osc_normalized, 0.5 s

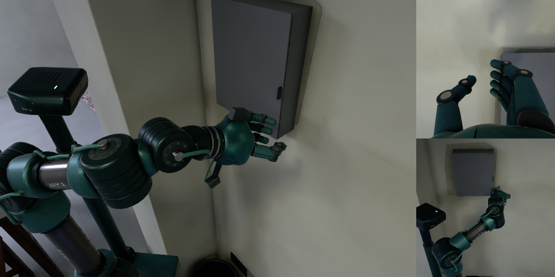R 447 159 1431, 72 57 -40, -63 78 -2, 27, tips 0 -29 145, 35 17 147, 12 17 147, -12 17 147, -35 17 147. Camera 401 -311 1818, -14 76 -63, 99 13 -7

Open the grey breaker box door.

[-0.087, 0.182, 0.323, 0.348, -0.322, 0.284, 0.74, 0.000, 0.016, -0.005, 0.000, -0.007, -0.007, 0.000, -0.007, -0.007, 0.000, -0.007, -0.007, 0.000, -0.007, -0.007]
